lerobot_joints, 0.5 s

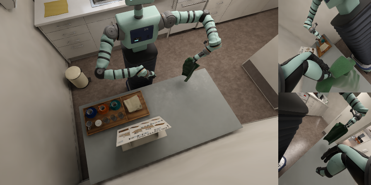R joints 62 45 -72 117 92 -58 6, 330 -8 1086, 0 0 -100, 0 100 0, 25, tips 13 20 104, 18 57 105, 3 58 105. L joints 11 88 -13 104 148 -87 -45, 344 383 1162, -1 -1 -100, -14 99 -1, 0, tips 13 -29 105, 18 -41 105, 4 -40 105. Torso joints 441. Base. Camera 838 -267 2066, -38 11 -92, 32 95 -2
{"right_j1.pos": 61.7, "right_j2.pos": 45.2, "right_j3.pos": -72.4, "right_j4.pos": 117.3, "right_j5.pos": 91.8, "right_j6.pos": -58.3, "right_j7.pos": 6.4, "right_grip.pos": 31, "right_thumb_x.pos": 12.7, "right_thumb_y.pos": 20.4, "right_thumb_z.pos": 104.4, "right_index_x.pos": 17.8, "right_index_y.pos": 57.5, "right_index_z.pos": 105.1, "right_middle_x.pos": 3.4, "right_middle_y.pos": 57.7, "right_middle_z.pos": 105.0, "left_j1.pos": 10.9, "left_j2.pos": 87.8, "left_j3.pos": -13.2, "left_j4.pos": 103.7, "left_j5.pos": 148.4, "left_j6.pos": -87.3, "left_j7.pos": -45.2, "left_grip.pos": 0, "left_thumb_x.pos": 12.9, "left_thumb_y.pos": -29.2, "left_thumb_z.pos": 104.7, "left_index_x.pos": 17.7, "left_index_y.pos": -41.0, "left_index_z.pos": 105.1, "left_middle_x.pos": 3.9, "left_middle_y.pos": -40.3, "left_middle_z.pos": 105.0, "t1.pos": 440.8, "forward.pos": 0.0, "left.pos": 0.0, "turn_left.pos": 0.0}

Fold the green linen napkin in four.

{"right_j1.pos": 61.7, "right_j2.pos": 45.3, "right_j3.pos": -72.4, "right_j4.pos": 117.4, "right_j5.pos": 91.8, "right_j6.pos": -58.3, "right_j7.pos": 6.5, "right_grip.pos": 31, "right_thumb_x.pos": 12.5, "right_thumb_y.pos": 19.7, "right_thumb_z.pos": 104.7, "right_index_x.pos": 17.7, "right_index_y.pos": 57.4, "right_index_z.pos": 105.1, "right_middle_x.pos": 3.0, "right_middle_y.pos": 58.0, "right_middle_z.pos": 105.6, "left_j1.pos": 36.1, "left_j2.pos": 73.8, "left_j3.pos": -27.6, "left_j4.pos": 84.1, "left_j5.pos": 147.7, "left_j6.pos": -104.6, "left_j7.pos": -42.0, "left_grip.pos": 0, "left_thumb_x.pos": 15.7, "left_thumb_y.pos": -56.6, "left_thumb_z.pos": 92.0, "left_index_x.pos": 15.4, "left_index_y.pos": -22.3, "left_index_z.pos": 94.9, "left_middle_x.pos": 4.2, "left_middle_y.pos": -31.8, "left_middle_z.pos": 100.0, "t1.pos": 440.8, "forward.pos": 0.0, "left.pos": 0.0, "turn_left.pos": 0.0}
